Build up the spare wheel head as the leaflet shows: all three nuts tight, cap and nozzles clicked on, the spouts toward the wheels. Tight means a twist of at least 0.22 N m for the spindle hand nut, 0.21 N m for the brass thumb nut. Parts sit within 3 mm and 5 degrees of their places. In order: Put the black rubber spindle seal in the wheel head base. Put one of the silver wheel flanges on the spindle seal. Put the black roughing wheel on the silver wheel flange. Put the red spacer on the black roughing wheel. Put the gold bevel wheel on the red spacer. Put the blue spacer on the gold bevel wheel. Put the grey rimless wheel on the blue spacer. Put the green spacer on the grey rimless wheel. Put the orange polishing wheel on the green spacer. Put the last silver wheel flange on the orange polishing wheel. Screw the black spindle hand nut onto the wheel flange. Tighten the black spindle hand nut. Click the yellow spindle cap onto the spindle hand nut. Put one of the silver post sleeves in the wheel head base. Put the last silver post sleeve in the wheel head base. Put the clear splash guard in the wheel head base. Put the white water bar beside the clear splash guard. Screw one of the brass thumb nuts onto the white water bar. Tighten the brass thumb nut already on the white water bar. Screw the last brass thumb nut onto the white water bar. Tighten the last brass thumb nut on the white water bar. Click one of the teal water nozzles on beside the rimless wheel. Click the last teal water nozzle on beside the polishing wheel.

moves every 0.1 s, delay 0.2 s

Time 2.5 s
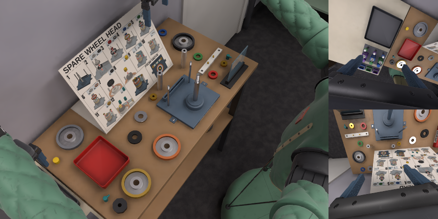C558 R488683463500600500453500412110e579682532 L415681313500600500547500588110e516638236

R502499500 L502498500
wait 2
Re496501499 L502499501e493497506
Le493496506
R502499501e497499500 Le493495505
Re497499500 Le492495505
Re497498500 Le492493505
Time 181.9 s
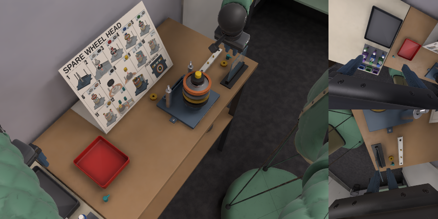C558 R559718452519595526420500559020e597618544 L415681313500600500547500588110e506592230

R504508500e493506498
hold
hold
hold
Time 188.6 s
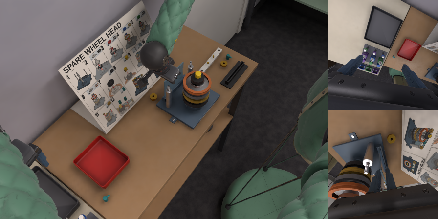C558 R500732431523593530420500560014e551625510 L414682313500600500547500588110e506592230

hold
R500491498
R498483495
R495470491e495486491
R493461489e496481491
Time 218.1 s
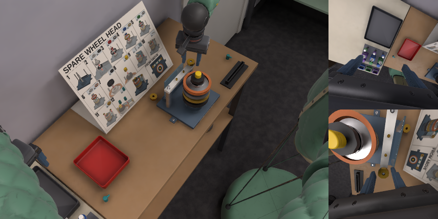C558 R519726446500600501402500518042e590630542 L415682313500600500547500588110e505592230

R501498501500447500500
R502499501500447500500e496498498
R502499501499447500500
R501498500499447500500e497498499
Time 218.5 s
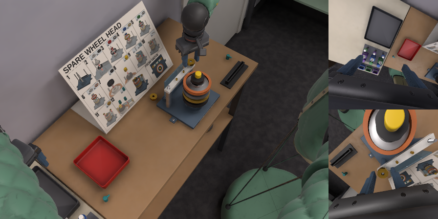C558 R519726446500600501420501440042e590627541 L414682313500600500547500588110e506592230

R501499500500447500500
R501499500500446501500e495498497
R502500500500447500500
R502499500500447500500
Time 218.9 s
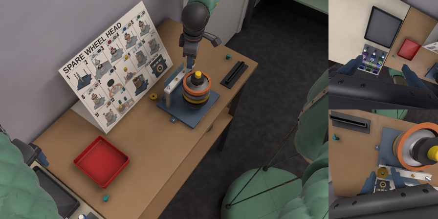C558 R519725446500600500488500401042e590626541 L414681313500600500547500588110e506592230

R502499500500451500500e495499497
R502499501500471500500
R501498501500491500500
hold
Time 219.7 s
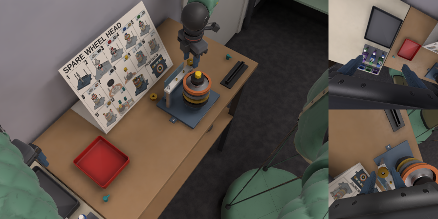C558 R519726446500600500559500420042e589624541 L414682313500600500547500588110e506592230

hold
R502499500500505500500
R502499500500525500500
R502499500500544500500e497505500
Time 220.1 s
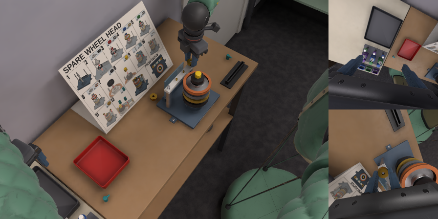C558 R519726446499600500559500419027e590624541 L414682313500600500547500588110e506592230

R502499500500553500500
R502499500500555500500e496505499
R502499500500554500500
R502499499500554500500e495505498
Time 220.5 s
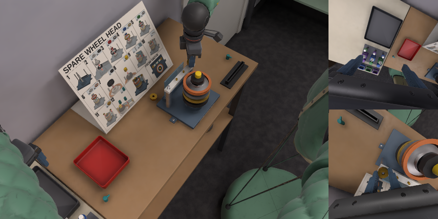C558 R519726446499600500498500400027e590625541 L414682313500600500547500588110e506592230

R502499499500555500500
R502499499500554500500e496506499
R502499499500553500500
R502499499500555500500e497506500
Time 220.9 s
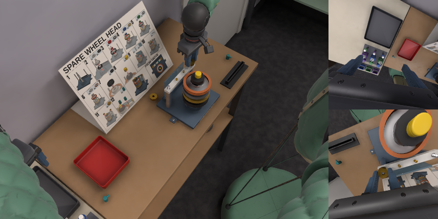C558 R519726446500600501426500433027e590627541 L414682313500600500547500588110e506592230

R502499499500554500500
R502499499500553500500e497506500
R501499499500554500500
R501499499500555500500e497507500
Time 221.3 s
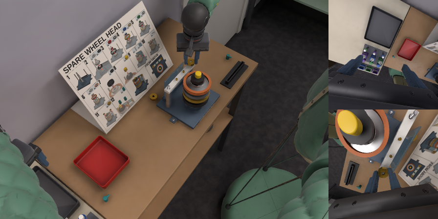C558 R519726446500600501400500507027e590628542 L414682313500600500547500588110e506592229

R501499499500554501500
R501499499500554501500e498505500
R501499499500554501500
R501499499500553501500e498506500
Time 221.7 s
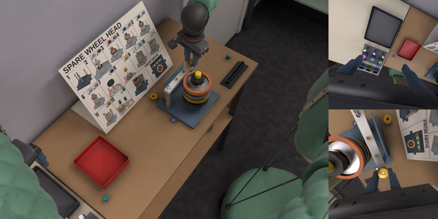C558 R519726446501600501438500578027e590630542 L414682313500600500547500588110e506592230

R501499499500554501500
R501499499500554501500e498506500
R501499499500554500500
R501499499500553500500
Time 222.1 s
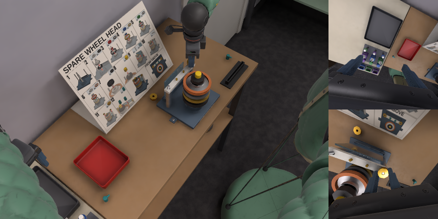C558 R519726446501600500514500599027e591632543 L414682313500600500547500588110e506592230

R501499500500554500500e498508499
R501499500500554500500
R501499500500554500500e497505499
R501499500500554500500 Le492496509
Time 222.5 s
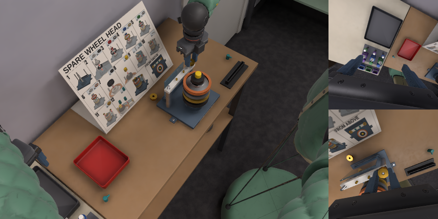C558 R519726446501600499581500559027e592635543 L414682313500600500547500588110e506592230

R501499500500542500500
R501499500500527500515
R501499500500514500500
hold
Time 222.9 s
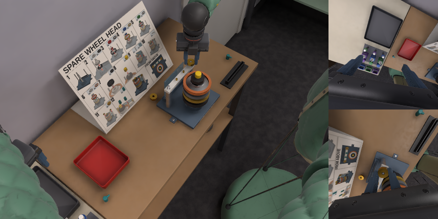C558 R519726446500600499600500493027e592637544 L414682313500600500547500588110e506592230

R501499500500501500500
R502498500500499500500
R502498500500484500500e495499497
R502499501500462500500
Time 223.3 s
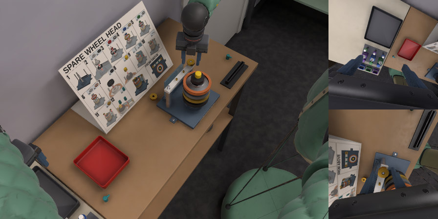C558 R519726446500600499599500485042e592637544 L414682313500600500547500588110e506592230

R502499501500450500500e494495497
R501498501500447500500
R501498500500446501500
R502500500500446500500e495499497
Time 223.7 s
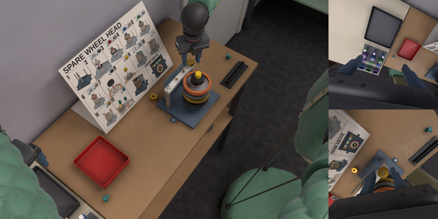C558 R519725446501600500592500540042e592636544 L414681313500600500547500588110e506592230

R502498500500446500500
R502498500500446500500e494496496
R501497501500447500500
R501499501500447500500e494498497
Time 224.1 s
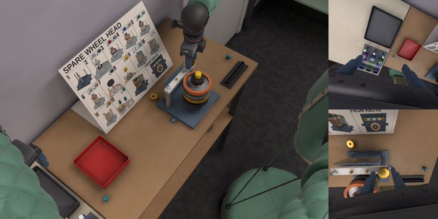C558 R519726446501600500533500594042e591634543 L414682313500600500547500588110e506593230

R501499500499446500500
R501499500499446500500e495495498
R502499501500446500500
R501498500500446501500
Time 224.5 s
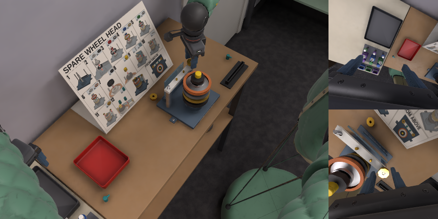C558 R519726446501600500455500590042e591632542 L414682313500600500547500588110e506592230

R502499500500447500500e496499498
R502499501500448500500
R501498500500447500500e495497497
R501499500500446500500
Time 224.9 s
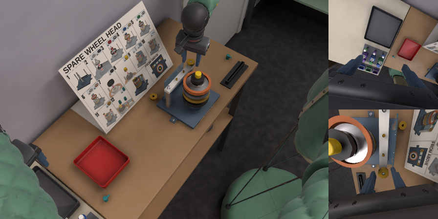C558 R519726446500600501405500530042e590629542 L414682313500600500547500588110e505592230

R501499500500446500500e495499497
R502499501499446500500
R502498501499446500500e497497498
R501499501500446500500
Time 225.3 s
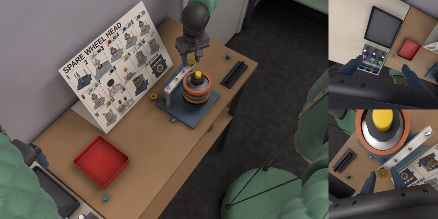C558 R519726446500600501413500452042e590628542 L414682313500600500547500588110e506592230

R501499500500448500500e494498497
R502499500500447500500
R501498500500446501500e496497497
R502499500500447500500
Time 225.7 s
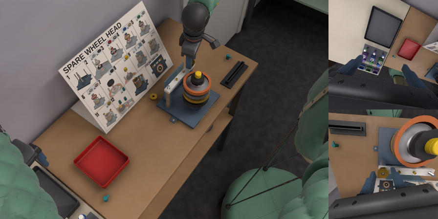C558 R519726446500600500475500403042e590626541 L414682313500600500547500588110e505592230

R502499500500446500500
R501498501500457500500e495499497
R501499501500478500500
hold
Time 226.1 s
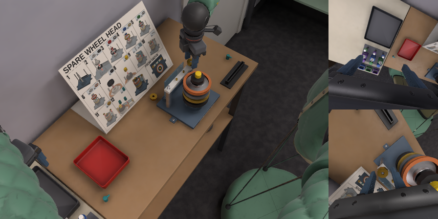C558 R519726446500600500551500414042e590625541 L414681313500600500547500588110e506592230

R502499500500499500500
hold
hold
R501499500500501500460
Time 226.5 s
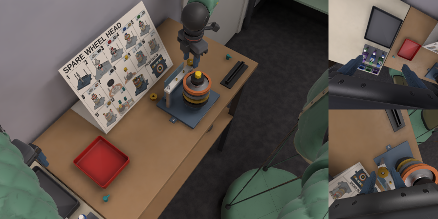C558 R519726446500600500561500421042e589624541 L414682313500600500547500588110e506592230

R501499500500501500460
R501498500500500501460
R502498500500500501473
R502498500500500500500
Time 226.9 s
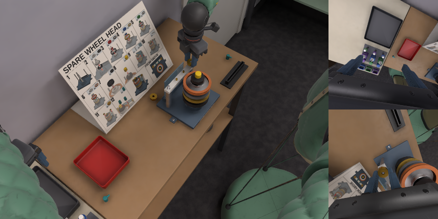C558 R519726446500600500560500420027e589624541 L414682313500600500547500588110e506592230

hold
R502498500500510500500
R502498500500531500500
R502498500500548500500e496505499
R502498500500554500500
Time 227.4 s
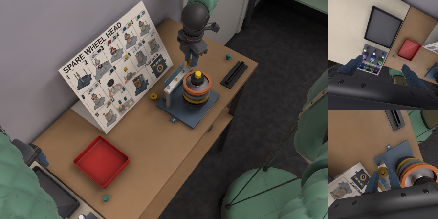C558 R519726446500600500556500417027e589624541 L414682313500600500547500588110e506592229

R502498500500555500500e496505499
R502498500500555500500
R502498499500555500500e496505498
R502498499500554500500
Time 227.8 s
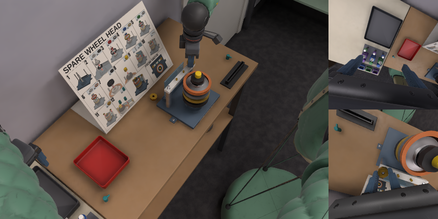C558 R519726446500600500484500401027e590626541 L414682313500600500547500588110e506592229

R502498499500555500500e497506500
R502498499500554500500
R502498499500553500500e496506499
R502498499500554500500
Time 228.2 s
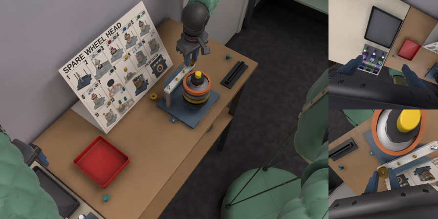C558 R519726447500600500417500445027e590627542 L414681313500600500547500588110e506592229

R502498498500555500500e495506497
R501498498500554500500
R501498498500554500500e496506499
R501498499500554500500
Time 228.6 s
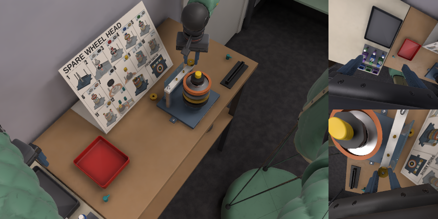C558 R519726447500600501402500522027e590629542 L414682313500600500547500588110e506592229

R501498499500555501500e497506499
R501498499500555501500
R500498499500555501500e498507500
R500498499500554501500
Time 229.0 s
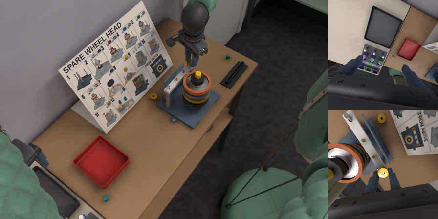C558 R519726446501600501448500586027e590631542 L414682313500600500547500588110e506592229

R500498499500554501500e497505499
R500498499500554501500
R500498500500555501500
R500498500500554500500e498506499
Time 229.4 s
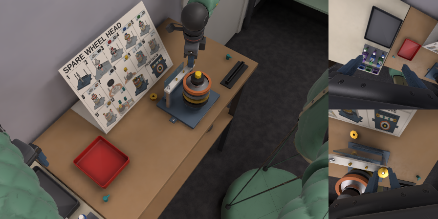C558 R519726446501600500527500596027e591633543 L415681313500600500547500588110e506592229

R500498500500554500500
R501498500501554500500
R501498500501552500500e497505500
R501498500500539500500
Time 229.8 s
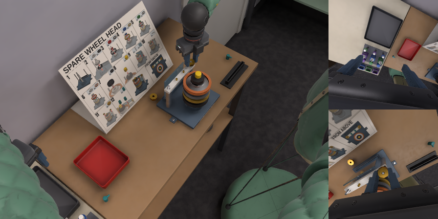C558 R519726446501600499589500546027e592635543 L415682313500600500547500588110e506593229

R501498500500524500515
R501498500500511500500
hold
R502499501
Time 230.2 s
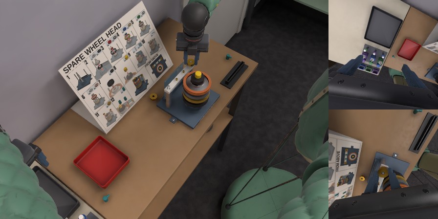C558 R519726446500600499599500489027e592637544 L414682313500600500547500588110e505591230

R502499501500496500500
R502499501500477500500e495498497
R501499500500457500500
R501498500500448500500e495495498
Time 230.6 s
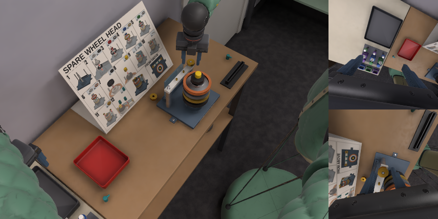C558 R519726446500600499599500489042e592637544 L414682313500600500547500588110e505592230

R502498500500445500500
R502499500500446500500e495496498
R502499501499446500500
R501498501500446501500e496496498
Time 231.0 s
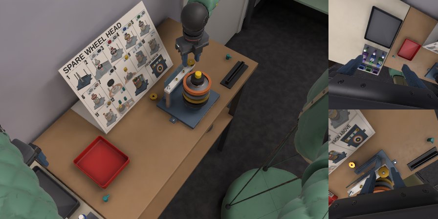C558 R519726446501600500582499557042e591635543 L414681313500600500547500588110e506592230

R502499501500446501500
R501498500500446500500
R501499500500447500500e494497497
R501498500500446500500
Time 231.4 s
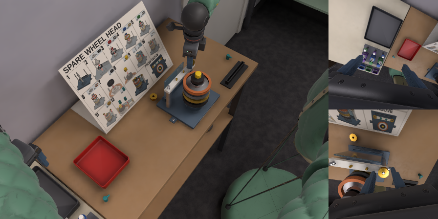C558 R519726446500600500514500599042e591632543 L414681313500600500547500588110e506592230

R502498500500445500500
R502500500500445500500e496498498
R502499501500445500500
R501498500500447500500e495497497
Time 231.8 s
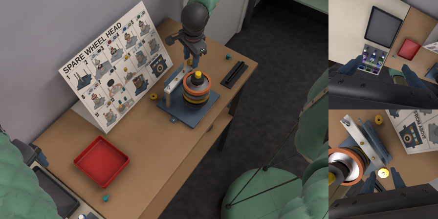C558 R519725446501600501438500578042e590631542 L414682313500600500547500588110e505591230

R501498500500446500500
R501499500500446500500e494498496
R502499501500446500500
R502499501500446500500e497498499
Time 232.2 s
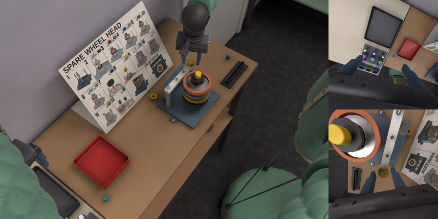C558 R519725446500600501400500508042e590629542 L414681313500600500547500588110e506592230

R501498501500445500500
R501498500500445500500e495498497
R501499500500447500500
R501499500500449500500e495499497
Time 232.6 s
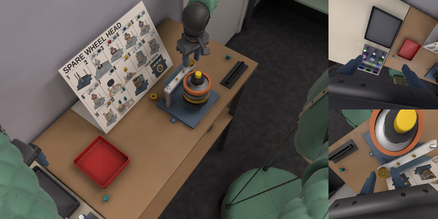C558 R519725446499600501427500431042e590627542 L414681313500600500547500588110e506592230

R502499500500466500500
hold
R502499501
R501499501500500500500
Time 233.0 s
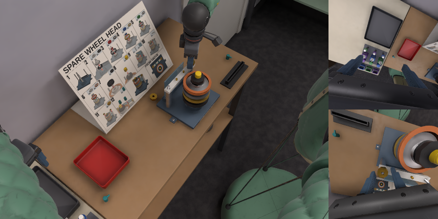C558 R519725446499600500487500401042e590625541 L414681313500600500547500588110e506592230

hold
hold
R502499500500500500460
R502499500500500500460
R502499500500500500460
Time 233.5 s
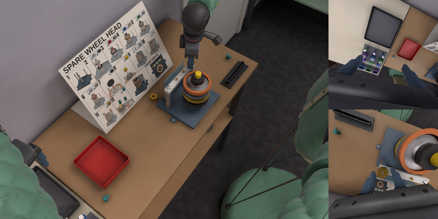C558 R519726446499600500489500401042e590625541 L414682313500600500547500588110e506592230

R501499501500500500464
hold
hold
R501498500499503500500
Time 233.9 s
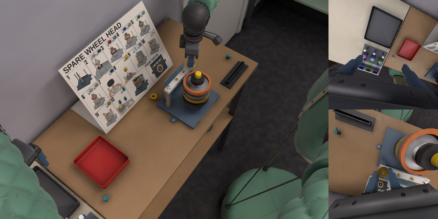C558 R519726446500600501489500401027e590625541 L414681313500600500547500588110e506592230

R501499500499521500500
R501499500500542500500e497504500
R501499500500552500500
R501499499500555500500e496506499
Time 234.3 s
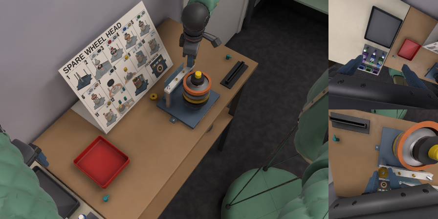C558 R519726446500600500468500405027e590626541 L414682313500600500547500588110e506592230

R501499500500555501500
R501499500500555501500e497506499
R501499500500554500500
R501499500500556500500e497506500
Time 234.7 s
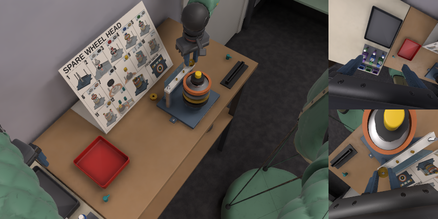C558 R519726446500600501409500459027e590628542 L414682313500600500547500588110e506592230

R501499500500556500500
R501499500500555500500e496506498
R501499500500554500500
R501499499500554500500e496506498
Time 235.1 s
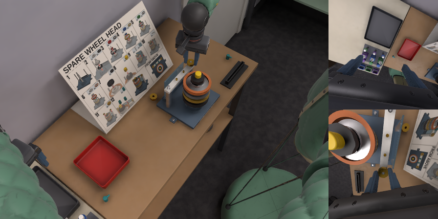C558 R519726446501600500408500540027e590629542 L414681313500600500547500588110e505592230

R502499499500555500500
R502499499500554500500
R502499500500549500500e497506499
R502499499500542500500
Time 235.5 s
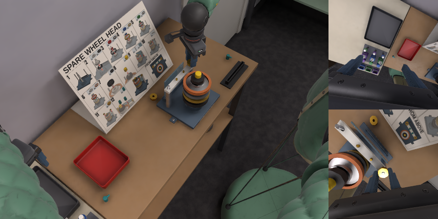C558 R519726446501600500467500594027e591631542 L414682313500600500547500588110e506593230

R501499499500535500500
R501499499500529500500
R501499499500524500500e496504498
R502499499500520500500
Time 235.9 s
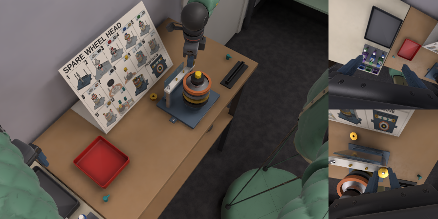C558 R519726446501600500525500597027e591633543 L415682313500600500547500588110e506592229

R502499499500517500500
R502499499500517500500
R502499499500517500500
R502499499500516500500e495501498
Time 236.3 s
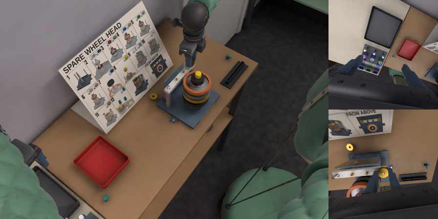C558 R519726446501600499553500585027e592634543 L414682313500600500547500588110e506593229

R501499499500513500500
R501499499500509500500
R501499499500507500500
R501499499500506500500
